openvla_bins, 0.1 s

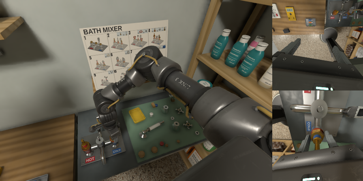R -126 253 700, 0 72 69, -57 -57 59, 50. L -401 100 238, 0 73 69, 100 -5 5, 110. Base. Head -27 43. Camera 767, 0 -73 -69

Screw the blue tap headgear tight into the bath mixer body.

128 128 128 128 108 107 116 128 128 128 128 128 128 255 128 128 128 128 128
